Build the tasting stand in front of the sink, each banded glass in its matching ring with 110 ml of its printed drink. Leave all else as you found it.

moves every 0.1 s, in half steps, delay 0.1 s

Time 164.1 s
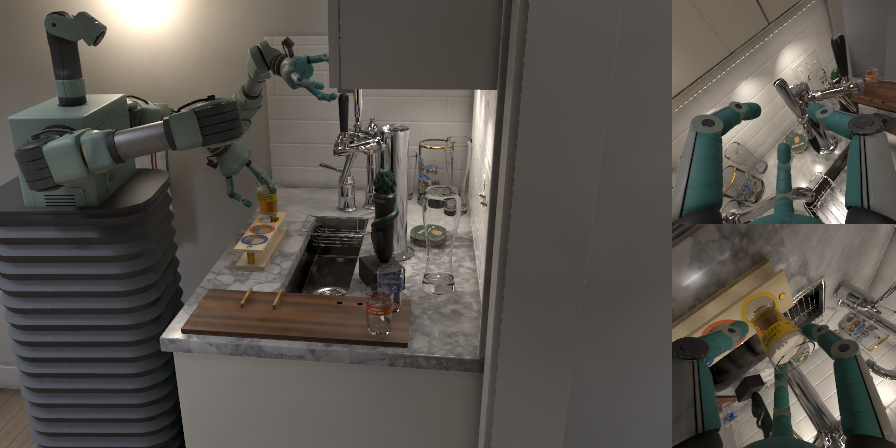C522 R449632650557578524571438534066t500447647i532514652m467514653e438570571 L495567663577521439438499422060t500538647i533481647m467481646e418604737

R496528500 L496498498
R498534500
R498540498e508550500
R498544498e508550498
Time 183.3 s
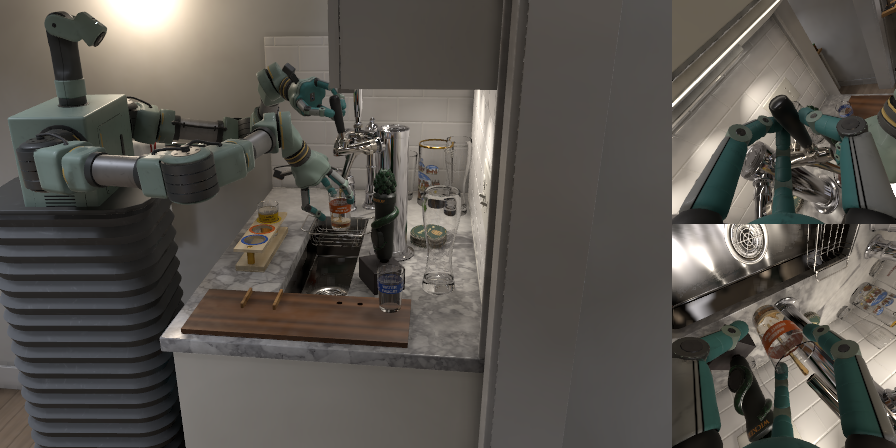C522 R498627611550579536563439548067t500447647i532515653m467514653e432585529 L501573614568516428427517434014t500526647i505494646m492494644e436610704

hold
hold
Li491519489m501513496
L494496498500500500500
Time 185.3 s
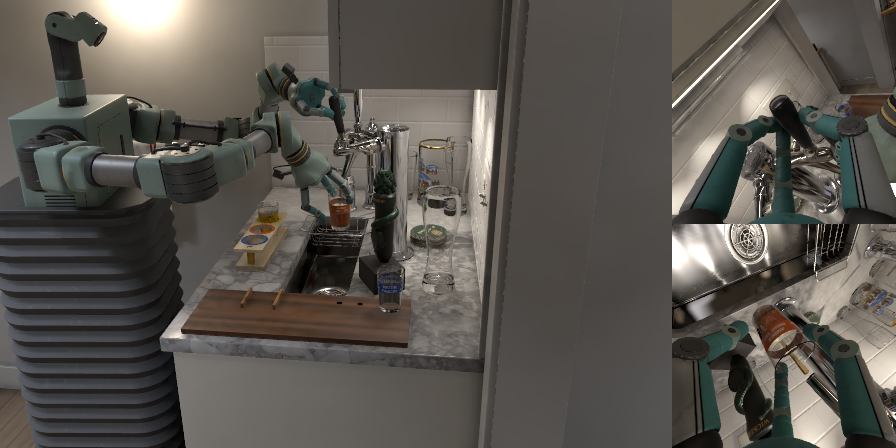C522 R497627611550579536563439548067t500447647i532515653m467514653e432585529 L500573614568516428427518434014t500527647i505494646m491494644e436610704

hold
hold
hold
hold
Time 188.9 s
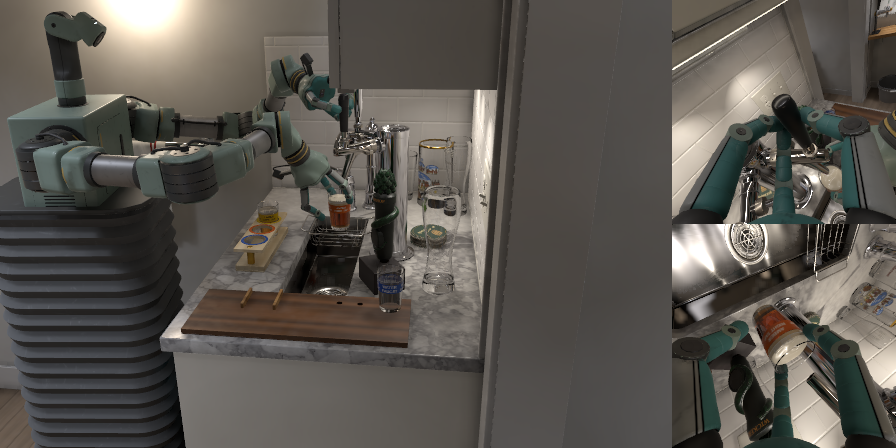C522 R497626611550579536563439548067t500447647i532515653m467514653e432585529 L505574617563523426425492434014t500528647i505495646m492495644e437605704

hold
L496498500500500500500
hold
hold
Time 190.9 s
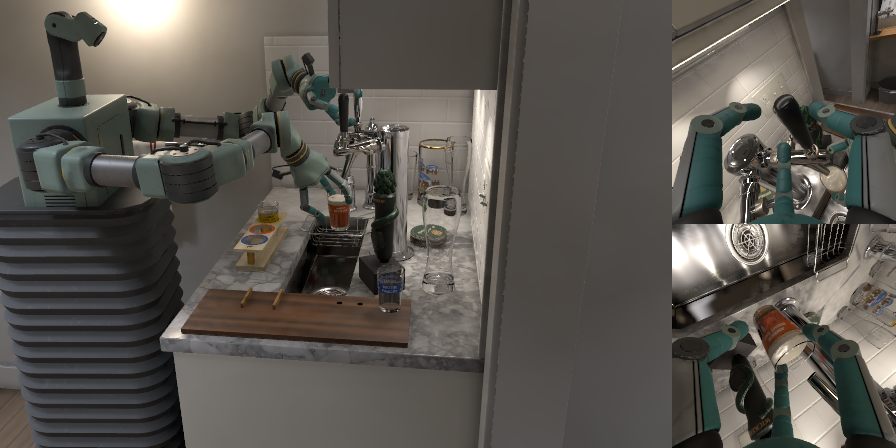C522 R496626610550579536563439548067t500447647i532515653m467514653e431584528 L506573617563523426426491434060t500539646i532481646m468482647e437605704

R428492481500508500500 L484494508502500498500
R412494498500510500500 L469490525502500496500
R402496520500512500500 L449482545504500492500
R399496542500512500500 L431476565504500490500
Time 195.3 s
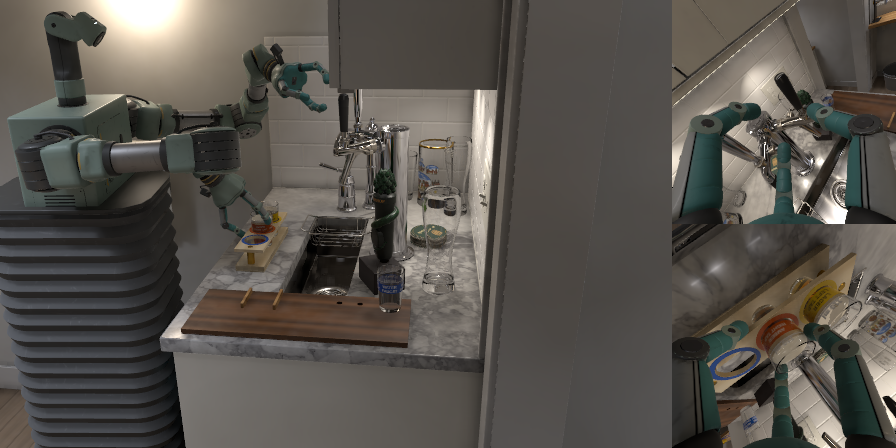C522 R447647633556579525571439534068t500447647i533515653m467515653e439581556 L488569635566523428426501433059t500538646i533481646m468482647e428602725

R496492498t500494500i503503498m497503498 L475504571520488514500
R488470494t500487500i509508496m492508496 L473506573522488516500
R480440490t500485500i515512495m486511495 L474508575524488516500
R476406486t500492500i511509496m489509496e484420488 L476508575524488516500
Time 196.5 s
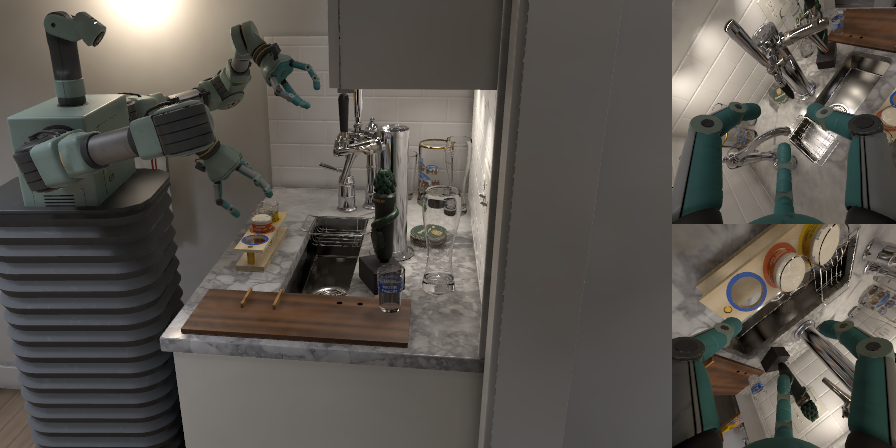C522 R449625615557579522573439531095t500440647i546527647m454526647e429565532 L479577670567560456439510421059t500538646i533481646m468482647e412584744

R561502375500512500500t500504500 L487532564522488516500
R572504380500512500500 L489536564522488516500
R580504386500512498500 L491536562522486516500
R590506392500512498500 L495542560522486516500
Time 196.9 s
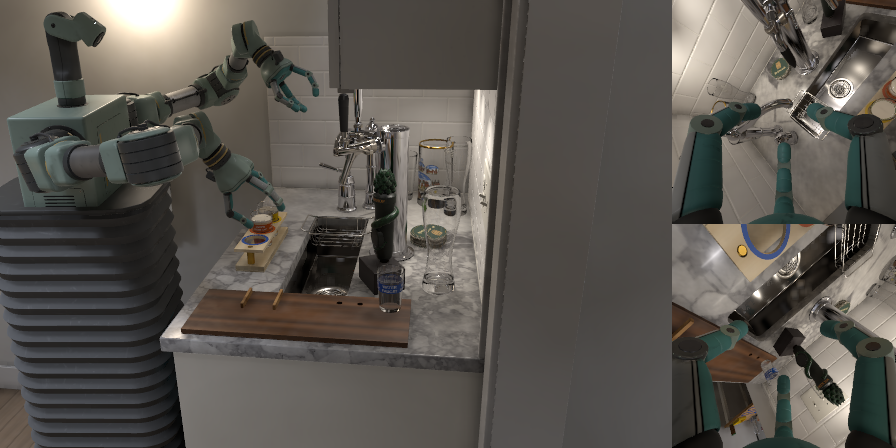C522 R458625594558579519575439526091t500446646i546527647m454526647e419573512 L477582681565570469444516419059t500538646i533481646m468482647e408581747

R596508398500510498500 L497542558522486516500
R602510406500510500500 L497546558522488516500
R608510414500510500500 L497548556522488516500
R612510422500512498500 L499552556524488514500
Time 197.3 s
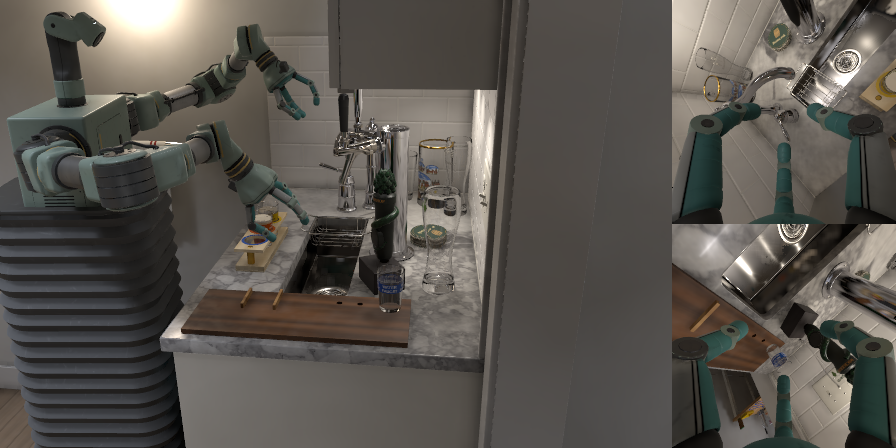C522 R475627575559579515576439521091t500447646i546527647m454526647e412579502 L477590692559579484449522417059t500538646i533481646m468482647e406581749

R614510426500512498500 L501554554524488514500
R619510430500512498500 L503556554522488514500
R619510434500510500500 L503556552522488514500
R619510436500510498500 L503554548520488514500
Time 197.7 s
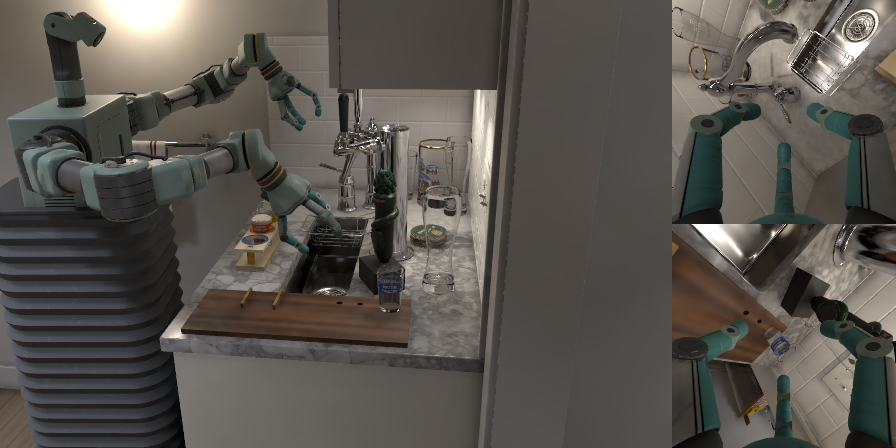C522 R491629565560579512577439516091t500447646i546527647m454526647e412583503 L477598700554584497452528417059t500538646i533481646m468482647e405581750

R615512440500510498500 L503550542518488514500
R603510444500510498500 L503544536516490512500
R585508452500508498500 L501536530514492510500e514518492
R555504469500506498500 L500522522e510514494
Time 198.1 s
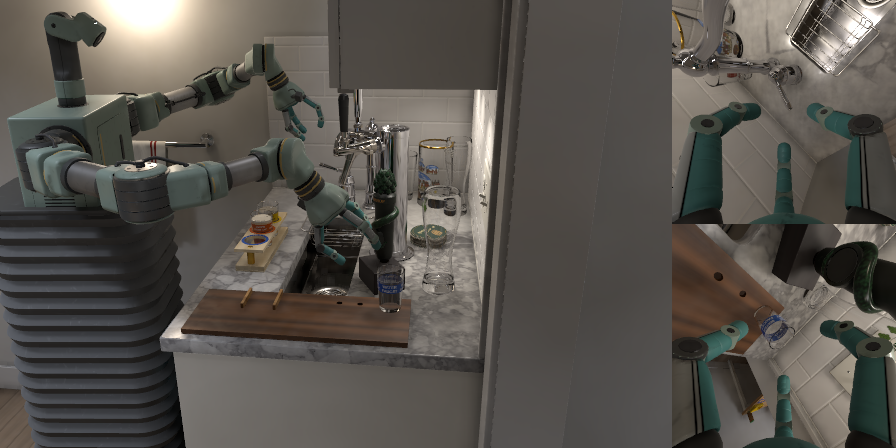C522 R513631553560579508578439512091t500447646i546527647m454526647e418586508 L478608709547588510455534417059t500538646i533481646m468482647e405583750

L498510510
L496502504502498500500
hold
hold
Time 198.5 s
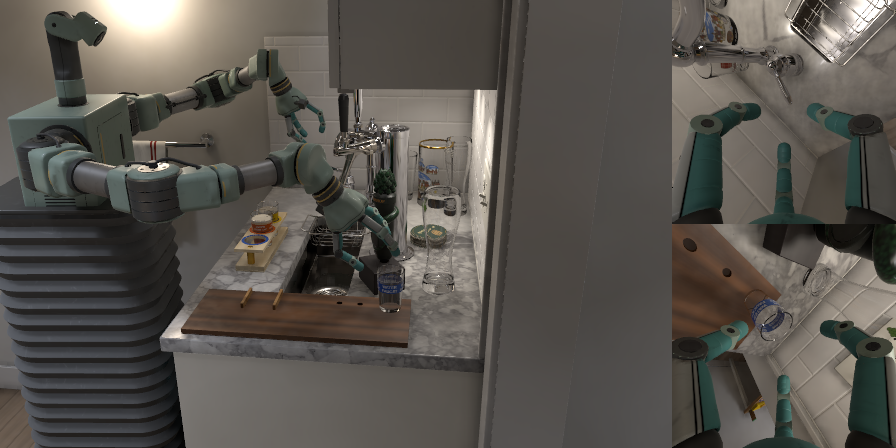C522 R520632549561579507578439510091t500447646i546527647m454526647e421587512 L478612712544588515456536418059t500538646i533481646m468482647e405584750

hold
R498498500
hold
R500498500 L500498498
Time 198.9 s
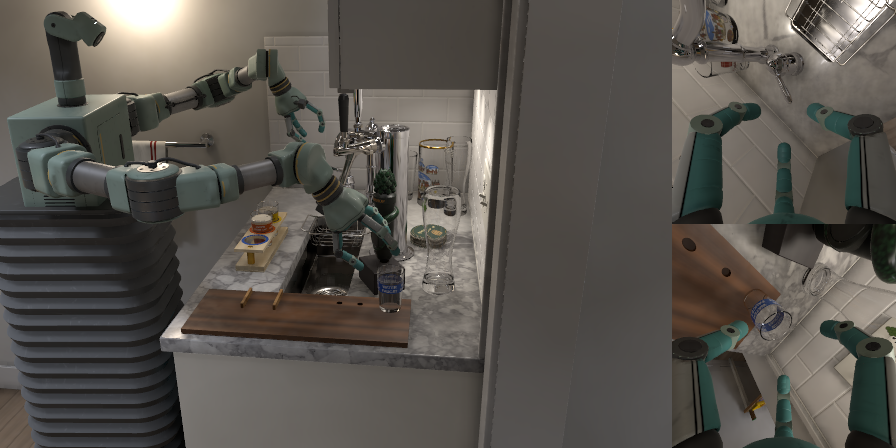C522 R520632549561579507578438510091t500447646i546527647m454526647e421587512 L478612712544588516456536418059t500538646i533481646m468482647e405584750

hold
hold
R498498500
hold
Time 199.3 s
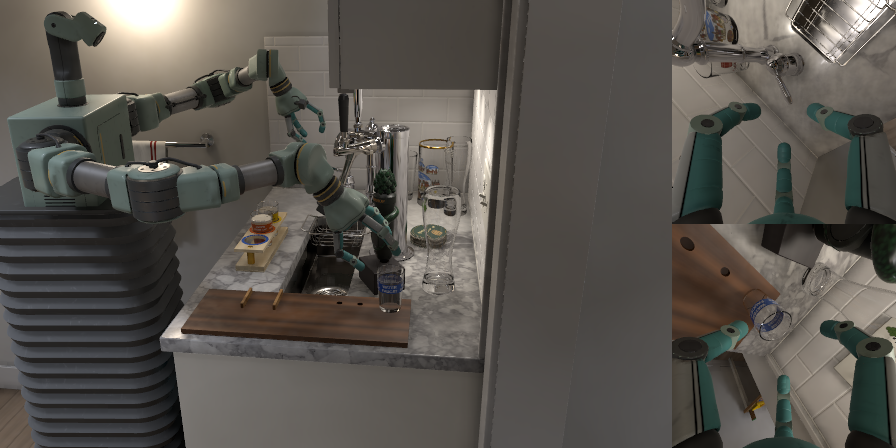C522 R521632549561579507578438510091t500447646i546527647m454526647e421587512 L478612712544588516456536418059t500538646i533481646m468482647e406584750

hold
R498522500
R500546500
R502568500
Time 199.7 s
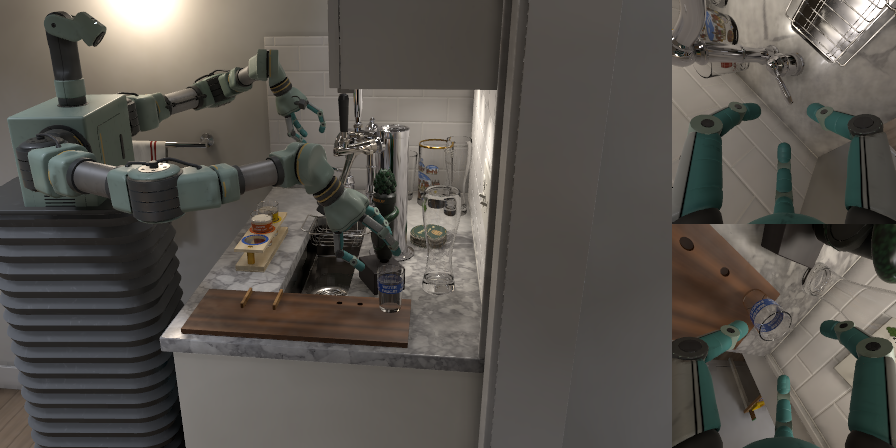C522 R521633549561579507578438509091t500447646i546527647m454526647e421588512 L478612712544588516456536418059t500538646i533481646m468482647e406584750

R504574500502500500500
R504568500
R502556500
R500534500500500500500
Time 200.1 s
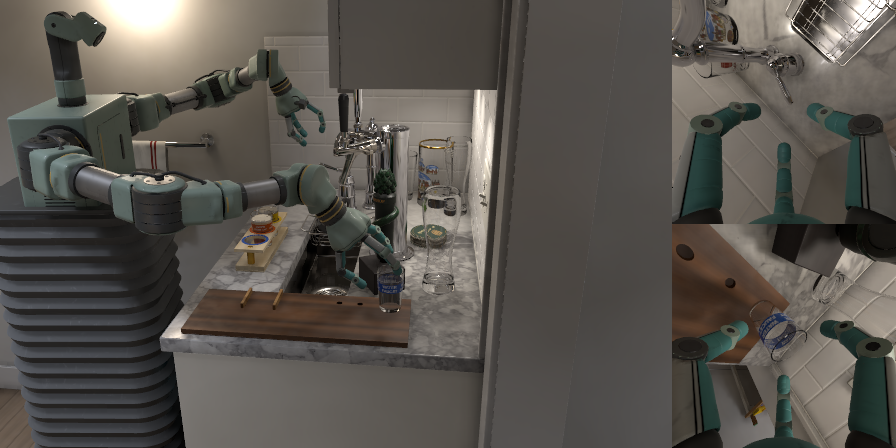C522 R521643549561579507578438509091t500447646i546527647m454526647e422594513 L478612712544588516456536418059t500538646i533481646m468482647e406584750

hold
hold
hold
hold
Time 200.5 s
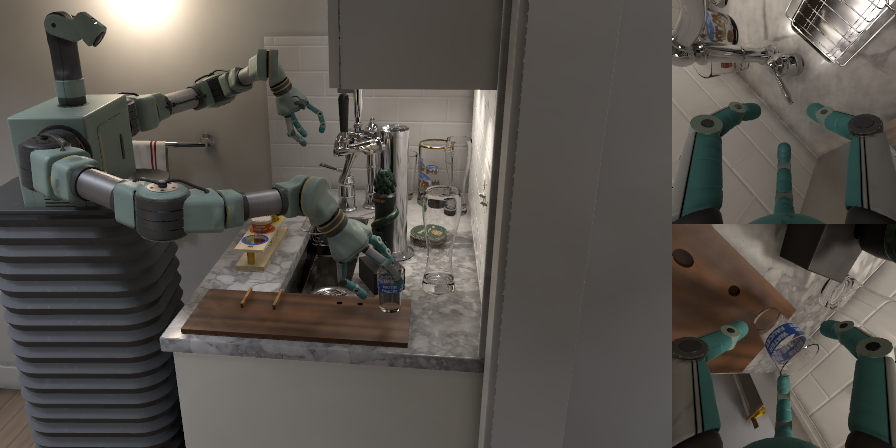C522 R522649549561579507578439509091t500447646i546527647m454526647e422596514 L478612712544588516456536418059t500538646i533481646m468482647e406584750

Ri486492500m514492500
Ri493496504m507496504
Ri493496503m507496503
Ri493496503m507496503
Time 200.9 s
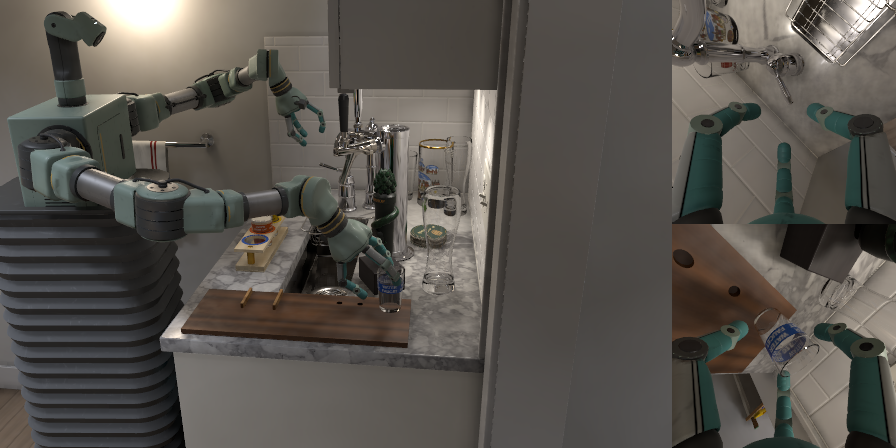C522 R522649550561579507578439509079t500447646i539522648m461522648e422597514 L478612712544588516456536418059t500538646i533481646m468482647e406584750

Ri490494501m509495501
Ri490494501m510495501
Ri489493500m511495501
Ri488494499m511496500
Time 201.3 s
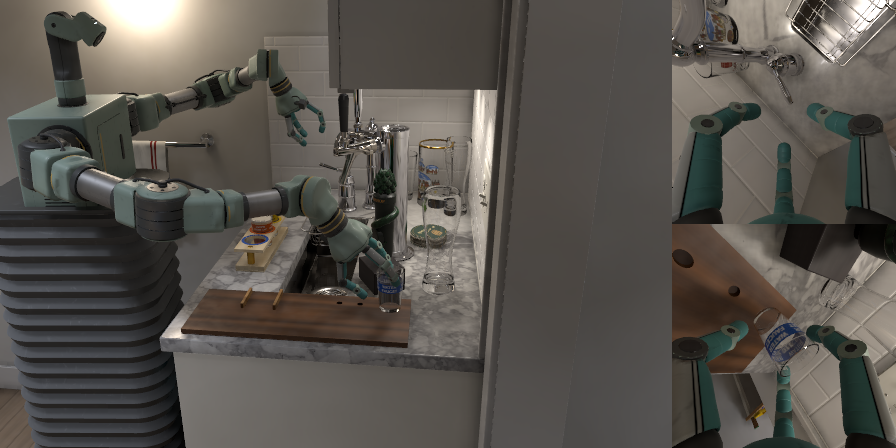C522 R522649550561579507578439509071t500447646i533519651m466519651e422596514 L478612712544588516456536418059t500538646i533481646m468482647e406584750

Ri486494498m514495499
Ri486495498
Rm514496498
hold
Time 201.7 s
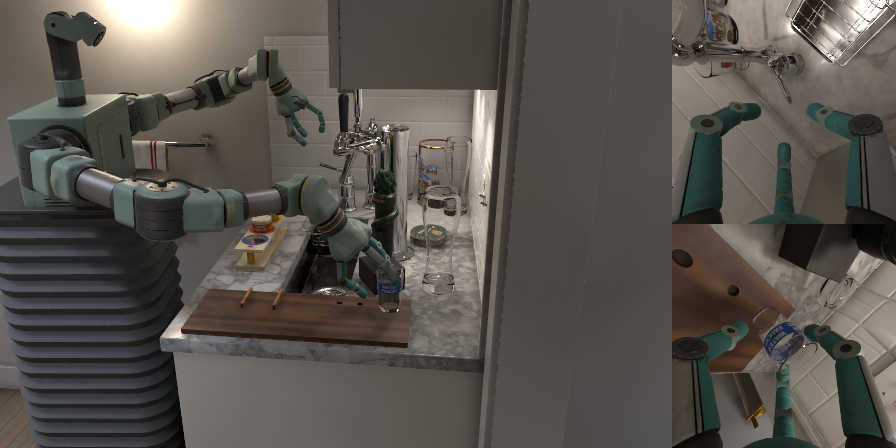C522 R522648550561579507578438509068t500447646i532516652m467517653e422596514 L478612712544588516456536418059t500538646i533481646m468482647e406584750

Ri486496498
hold
R498492498
R498472498
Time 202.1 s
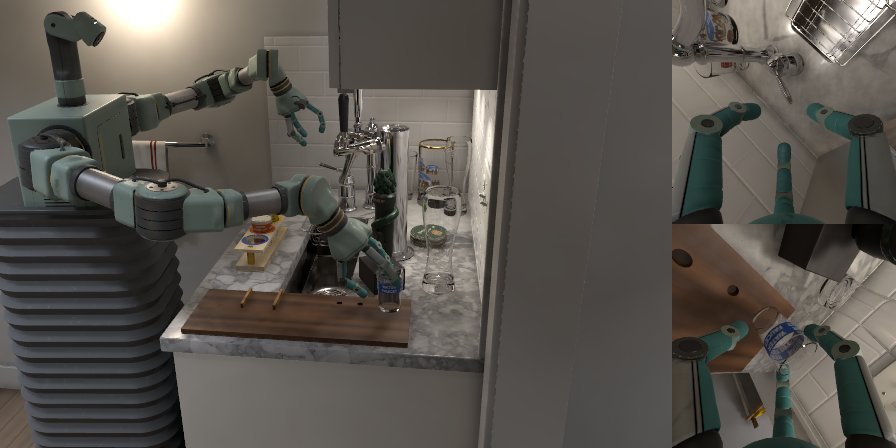C522 R522648550561579507578438509068t500447646i532516653m467517653e422596514 L478612712544588516456536418059t500538646i533481646m468482647e406584750

R498450498
R498430500
R496432500
R494454500
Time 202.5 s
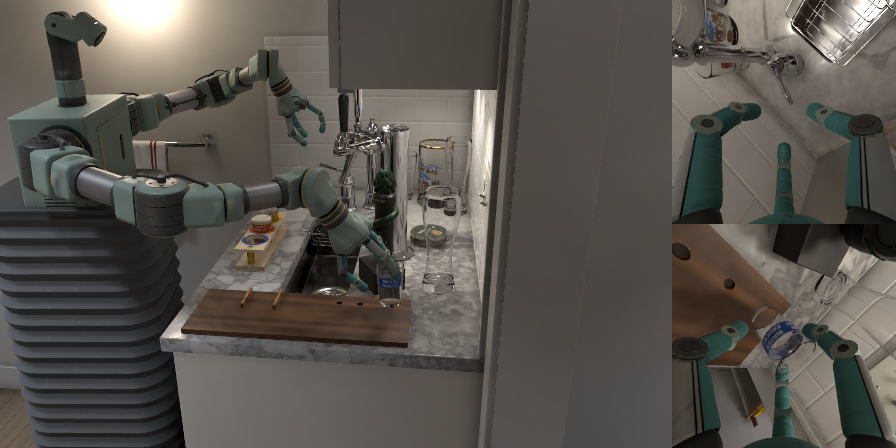C522 R522644549561579507578439509067t500447646i532514653m467516653e422594514 L479612712544588516456536418059t500538646i533481646m468482647e406584750

hold
hold
R498494498
hold
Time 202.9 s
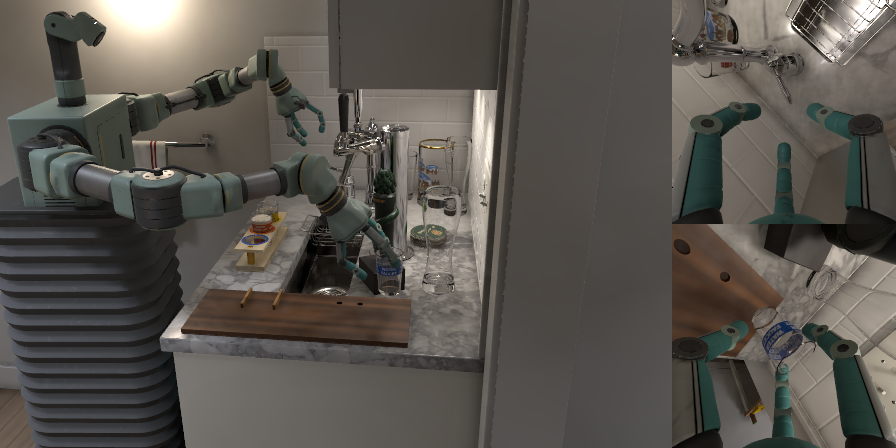C522 R522638550561579507578439509067t500447646i532514653m467516653e422591513 L478612712544588516456536418059t500538646i533481646m468482647e405584750

R494494502 Lt500496500i497502500m504502500
R474484517500496500500e496488492 L498500500t500495500i496502500
R451470535500492500500e488480484 L500502500t500495500i496502500m504502500
R425460558500486500500e482474476 L502506500t500495500i496502500m504502500
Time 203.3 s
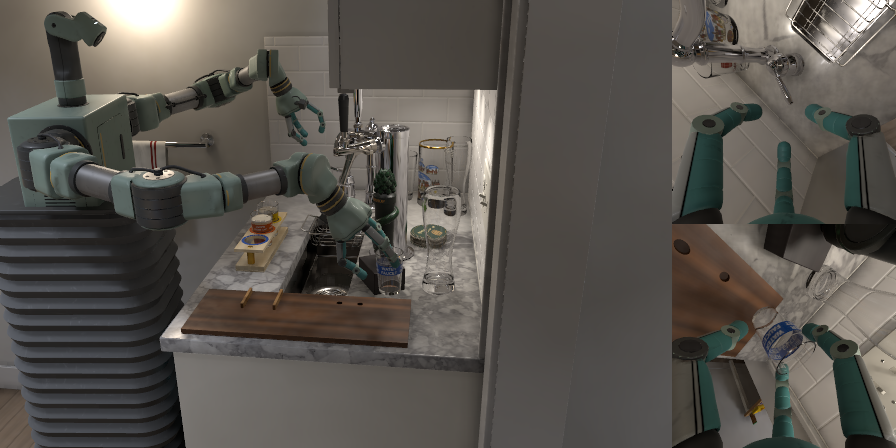C522 R521637550561579508578439509067t500447646i532514653m467516653e422591513 L478612712544588516456536418054t500535646i531482646m470483647e406584750

R410456576500484500500e480472476 L502506500t500496500i497502500m504502500
R404462592500482500500 L502508502i497502500
R404468604500482500500 L502508502t500496499i495503499m505503498
R408478612500482500500 L504508502t500499500i498501500m501500500
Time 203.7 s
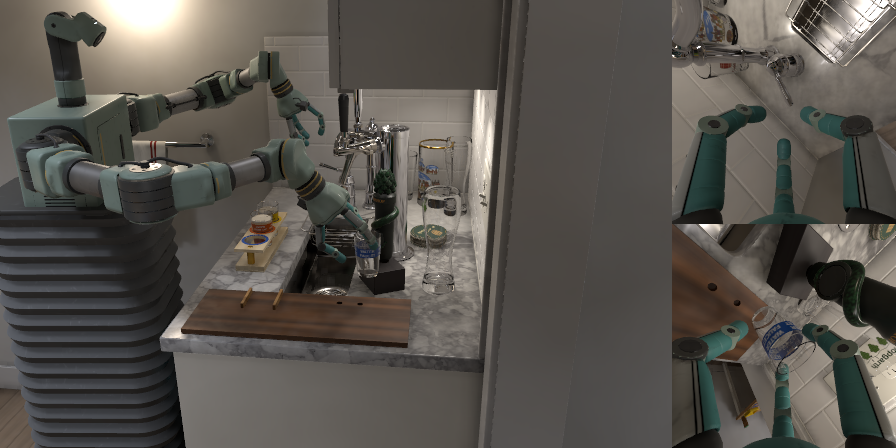C522 R509631561560579512577438515067t500447646i532514653m467516653e418586509 L479613712544588516456536418044t500530646i527484646m474485647e406585750

R412484618500482500500 L504508502t500496499i496503499m505503499
R416488620500482500500 L504510502t500501501i501500501m498499501
R420490622500482500500 L504510502
R425490626500482500500 L504510502
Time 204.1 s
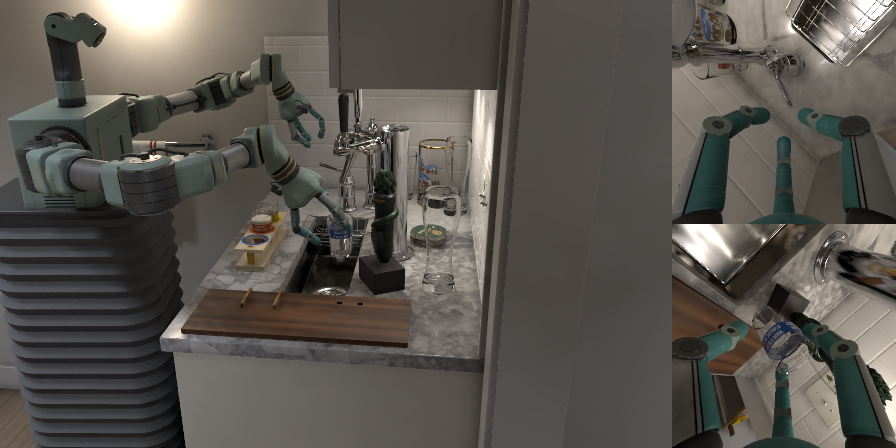C522 R495628579559579518575438523067t500447646i532514653m467516653e420583511 L480615713544588516456536418037t500527646i523487646m478487646e406587749

R431492629502480502500 L504510502t500501500
R439492633502480502500 L504510502
R447494635502480502500 L504510502
R459496639500482500500 L504510500
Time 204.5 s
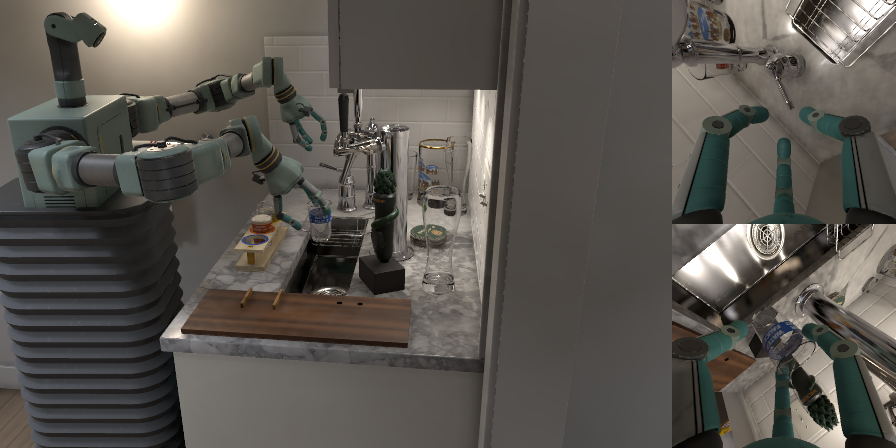C522 R484628600556579524573439531067t500447646i532514653m467516653e426580520 L481617713544588516456536418041t500529647i525486647m475485647e406588749

R469498641500482500500 L504510500
R483498642500482500500 L504510500
R495498642502480500500 L504510500
R503500644502480500500 L502508500
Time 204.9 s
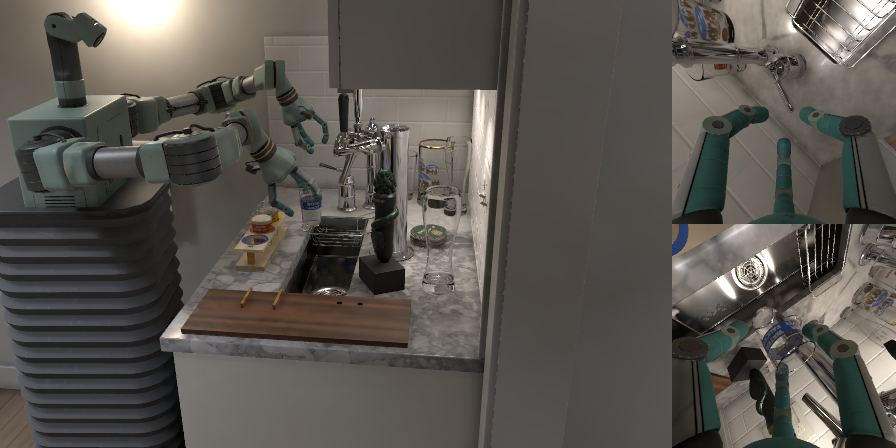C522 R479628620554579529570439537067t500447646i532514653m467516653e434578536 L482619714544588515456536418042t500529647i525486647m475485647e406589749

R511500642502482500500 L502508498
R519502642502482500500 L502508498
R527502639502482498500 L502508500
R541504633502484498500 L502506500
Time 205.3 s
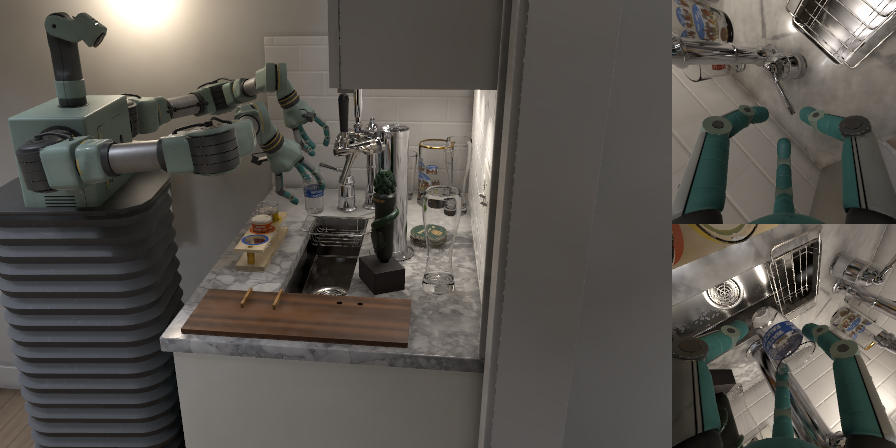C522 R481628646550579535566439545067t500447646i532514653m467516653e439580556 L483621714544588516456536418042t500529647i525486647m475485647e407591749

R553504623502486498500 L502506500
R562502601 L502506498
R562500579500494498500 L502506498
R545498547
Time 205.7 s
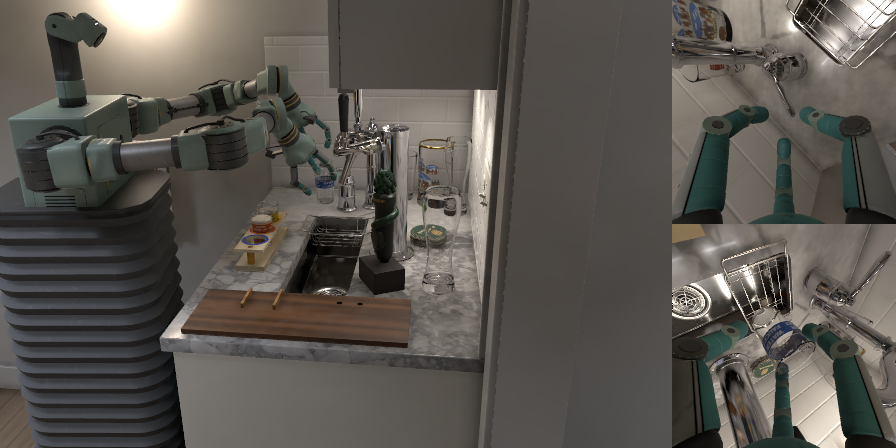C522 R488629667547579539562439550067t500447646i532514653m467516653e440584576 L484623715544588515457536418042t500529647i525486647m475485647e407592749

hold
hold
hold
R498494496502500500500
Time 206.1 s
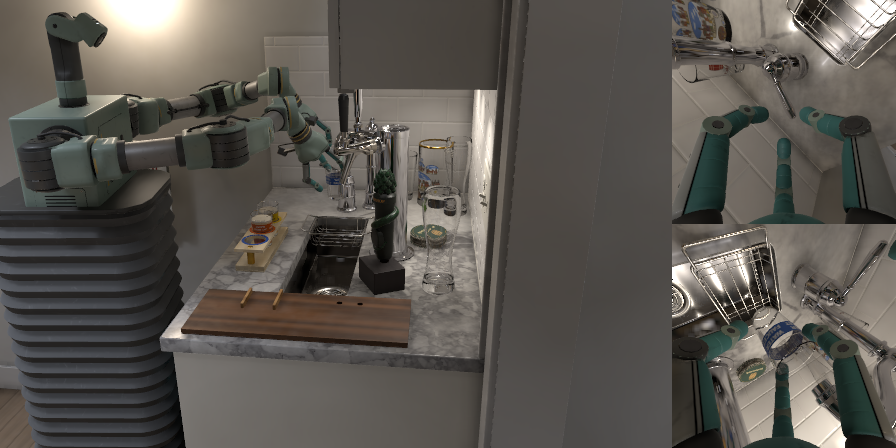C522 R494630673546579540561439551067t500447646i532514653m467516653e439586585 L485624715544588516457536418042t500529647i525486647m475485647e407592749

hold
R498496498
hold
hold
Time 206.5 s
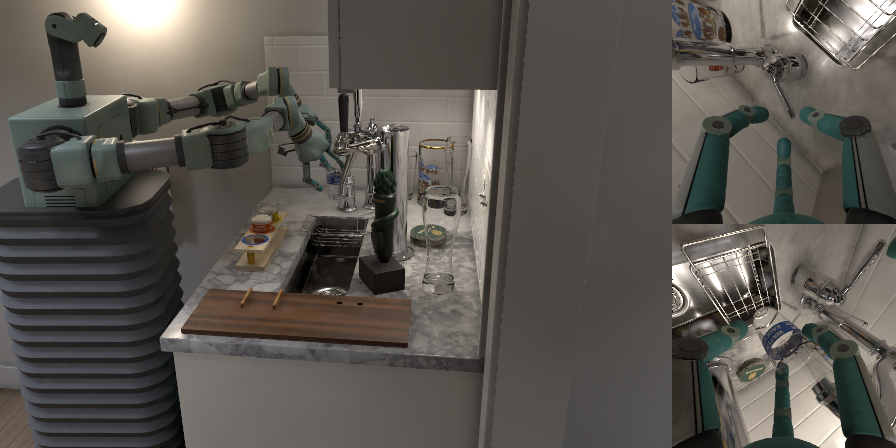C522 R495629673546579540561439550067t500447646i532514653m467516653e439586585 L484624714544588516456536418042t500529647i525486647m475485647e407592749

hold
R494494494 L496494496
hold
hold
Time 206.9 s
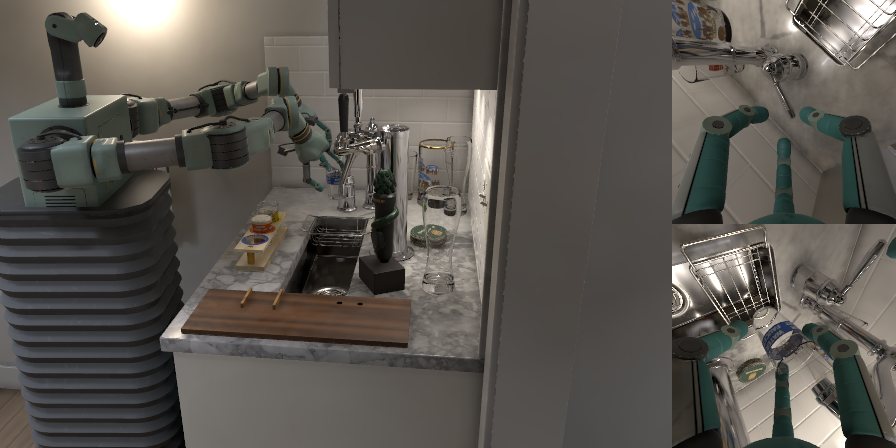C522 R495629673546579540561439550067t500447646i532514653m467516653e439586584 L484624715544588516456536418042t500529647i525486647m475485647e407592749

hold
hold
L512526502t500495500i495503500m504502500
L526552507500498500500
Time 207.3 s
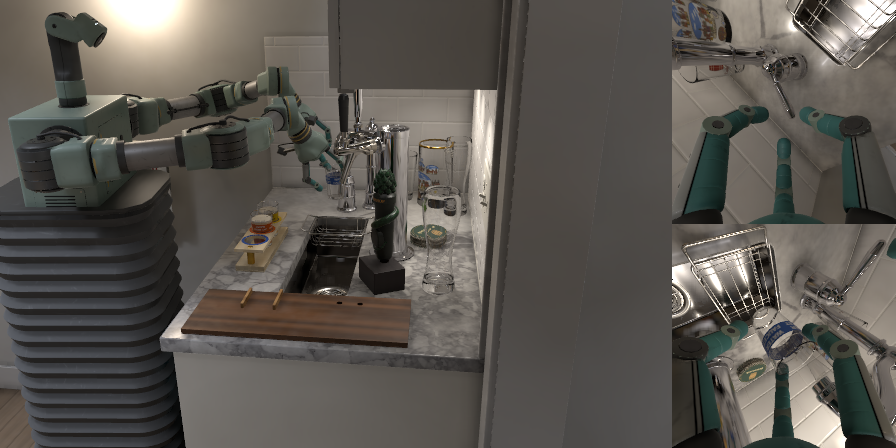C522 R494629673546579540561439550067t500447646i532514653m467516653e439586584 L484624714544588516456536418042t500529647i525486647m475485647e407592749

L532570511t500495500i495503500m504503500
L530564511t500495500i495503500m504503500
L520542506t500495500i495503500m504503500
R496496498 Lt500495500i495503500m504502500
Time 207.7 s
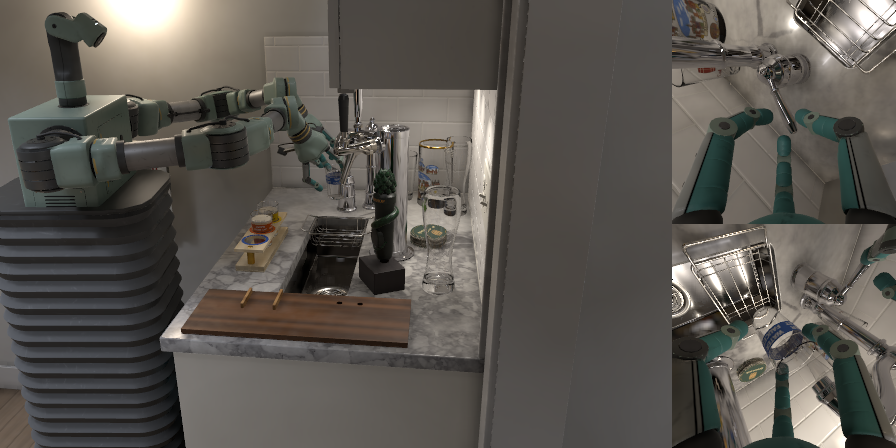C522 R494629673546579540561439550067t500447646i532514653m467516653e439586584 L489633716544589516457536417029t500522647i519489647m479488647e408597748

Lt500495500i495503500m505502500
Lt500495500i495503500m505502500
Lt500501500i495503500m505503500
Lt500501499i499501499m502502500
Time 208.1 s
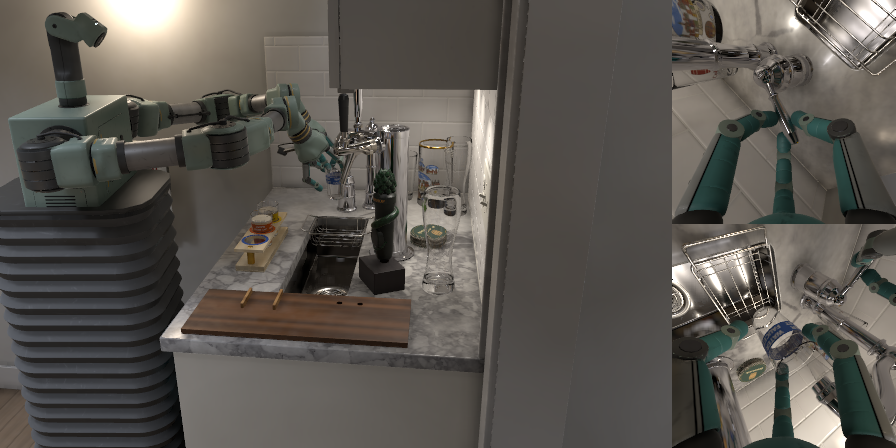C522 R494629673546579540561439550067t500447646i532514653m467516653e439586584 L490636716544588516457536417018t500518647i514492647m484491647e408599747

Lt500488494i487508492m512507493
Lt500477489i477514483m522513484
L496496498t500471484i471518476m529518476
Li477518480
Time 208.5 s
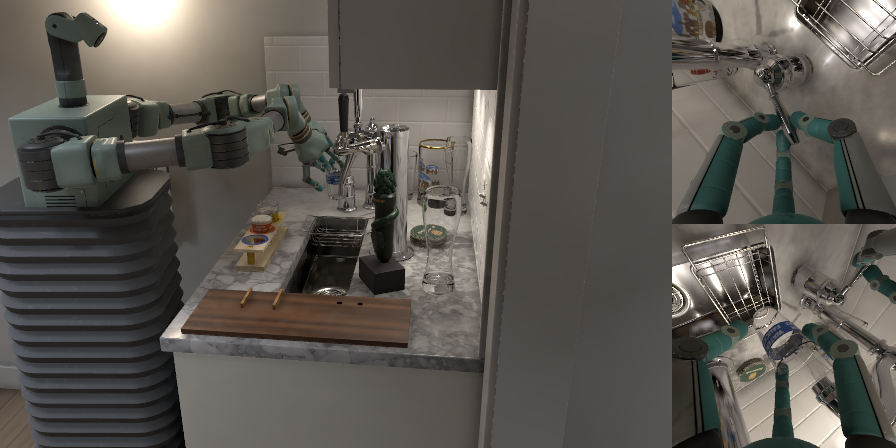C522 R494629673546579540561439550067t500447646i532514653m467516653e439586584 L491636717544588516457536417012t500517646i507493645m488492646e408599747

Lt500473484i480519482m520519482
Lt500474484i481520482m519520482
hold
hold
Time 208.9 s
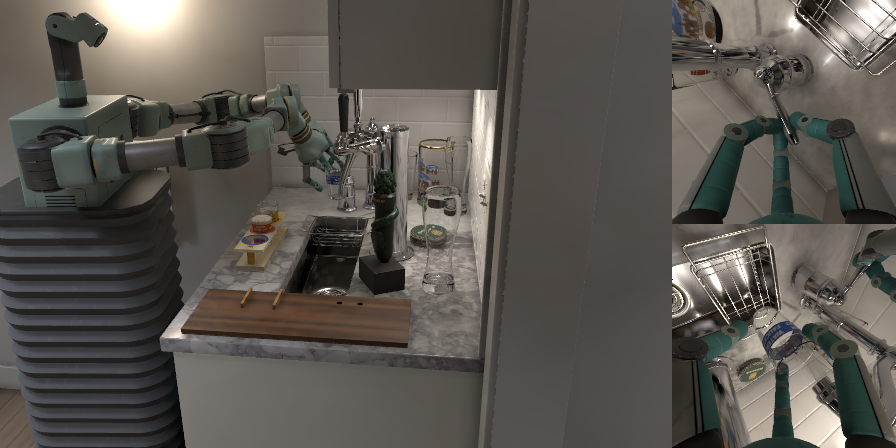C522 R494629673546579540561439550067t500447646i532514653m467516653e439586584 L491636717544588516457536417008t500516646i505493644m493491644e408599747

L498490496504500508500t500473484i482521482m518521482
L500484496508500516500
L502480494510500522500
L504478494510500522500t500473483i483521483m518521482
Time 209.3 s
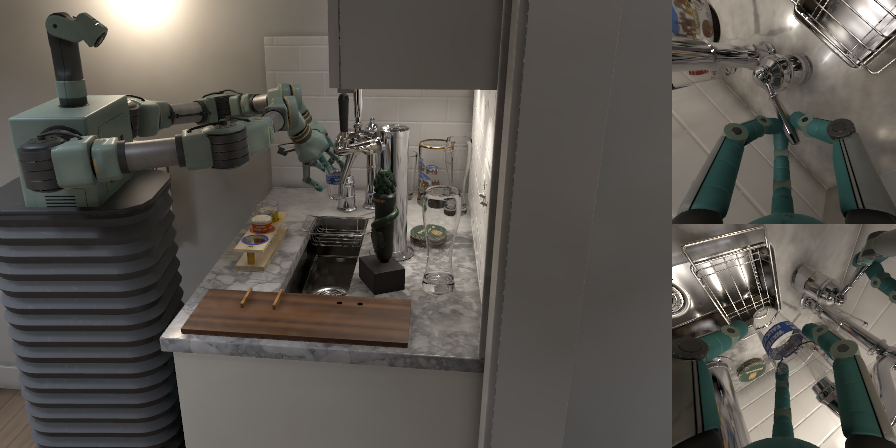C522 R494629673546579540561439550067t500447646i532514653m467516653e439586584 L491636717541590517456536418008t500516646i505493643m493492644e410598746

hold
hold
Lt500472483i485521484m517521483
L496492498
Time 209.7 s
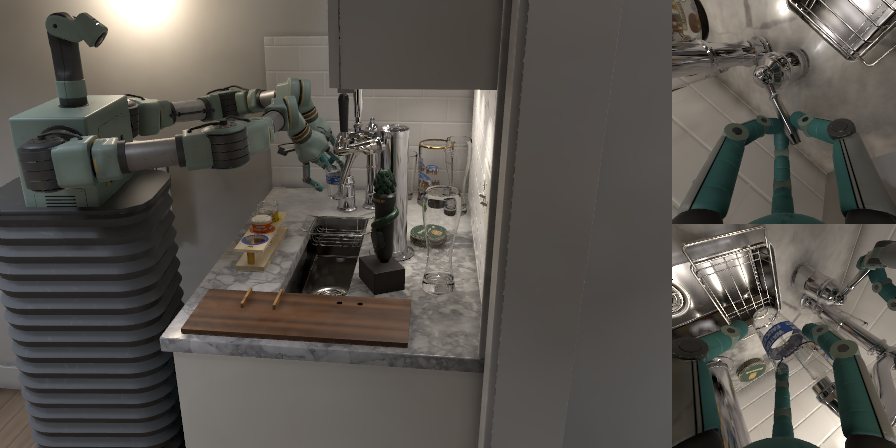C522 R494629673546579540561439550067t500447646i532514653m467516653e439585584 L491634716533592521452535419008t500517646i505493644m493492644e414595742

hold
Li486522485m516522484
hold
hold
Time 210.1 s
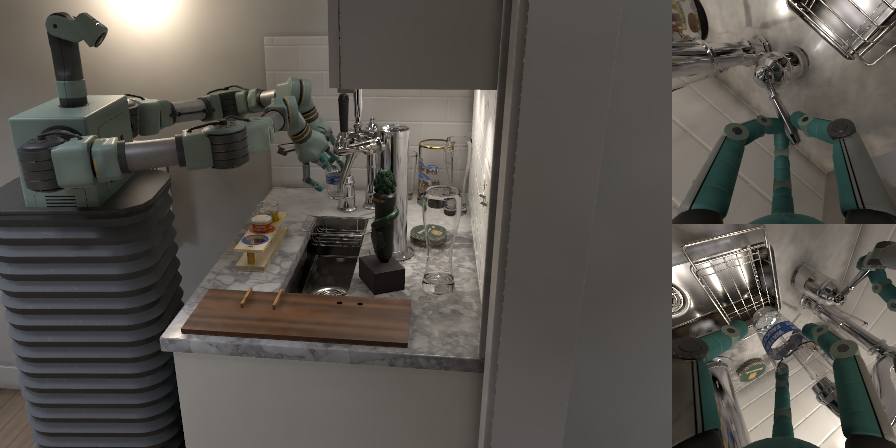C522 R494629673546579540561439550067t500447646i532514653m467516653e439585584 L491634716532592521452535419008t500517646i505493644m493492644e415595742

Lt500471482i487522485m515522483
hold
Li488522486m514522484
hold
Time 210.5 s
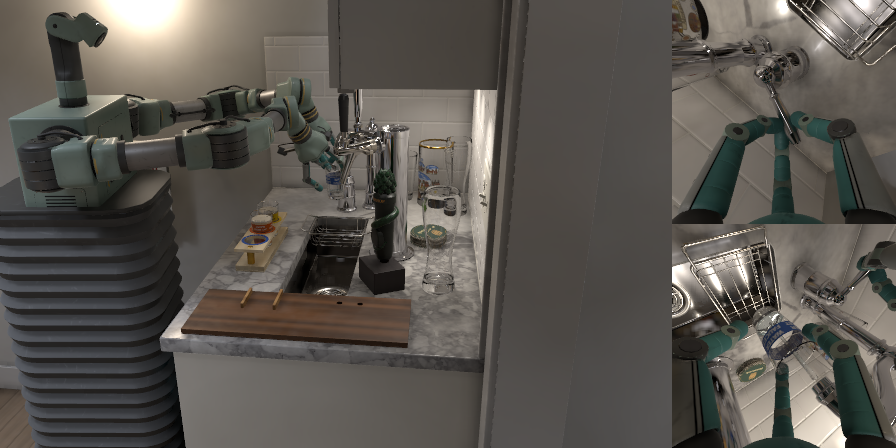C522 R494629673546579540561439550067t500447646i532514653m467516653e439586584 L491634716532592521452535419007t500517647i505494644m493493644e415595742

hold
Li490523486m513522484
hold
hold
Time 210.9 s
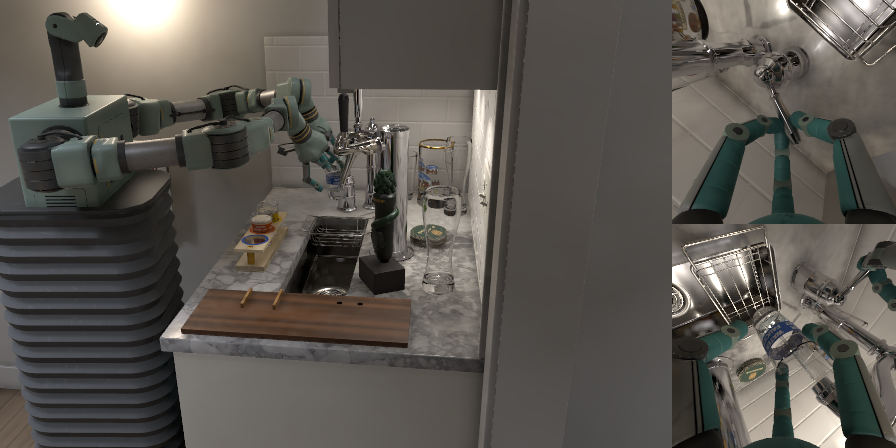C522 R494629673546579540561439550067t500447646i532514653m467516653e439586584 L491634716532592521452535419008t500517647i505494644m493493644e415595742

Lt500470481i491523487m512523485
hold
hold
hold
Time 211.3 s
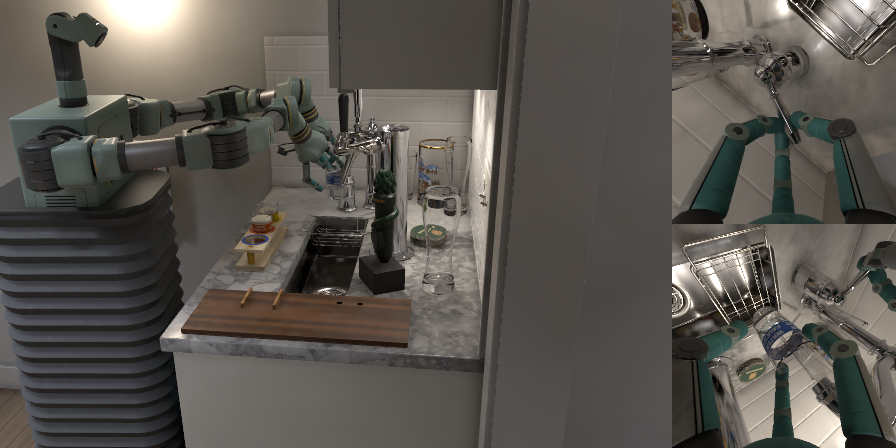C522 R494629673546579540561439550067t500447646i532514653m467516653e439586584 L491634716532592521452535419008t500518647i505494644m493493644e415595742

hold
hold
hold
hold
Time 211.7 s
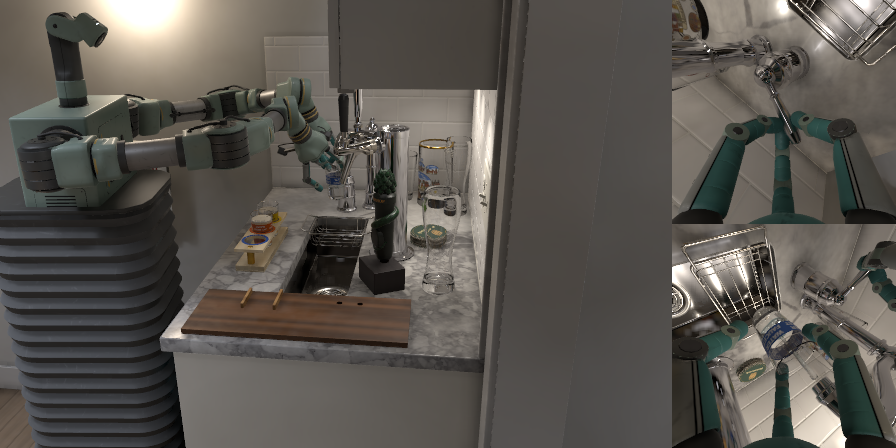C522 R494629673546579540561439550067t500447646i532514653m467516653e439586584 L491634716532592521452535419008t500518647i505494644m493493644e415595742

hold
Lt500469480i492522488m511523485
hold
hold
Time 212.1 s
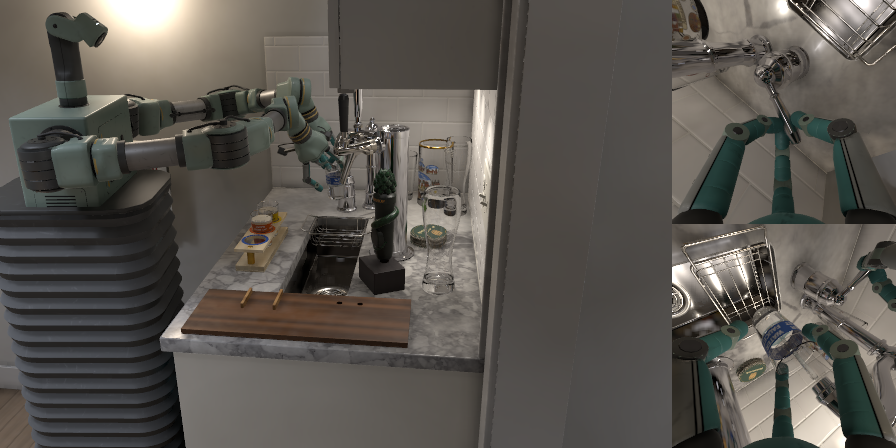C522 R494629673546579540561439550067t500447646i532514653m467516653e439586584 L491634716532592521452535419008t500518647i505494644m492493644e415595742

hold
hold
hold
hold
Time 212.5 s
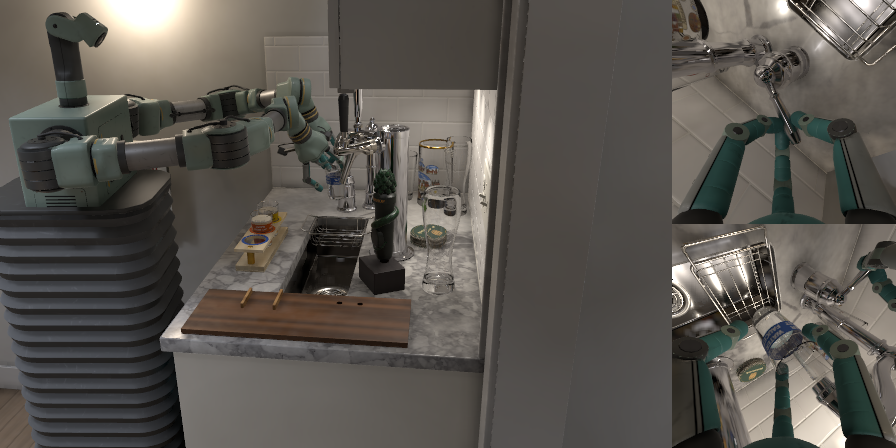C522 R494629673546579540561439550067t500447646i532514653m467516653e439586584 L491634716532592521452535419008t500517647i505494644m492493644e415595742

hold
hold
hold
hold
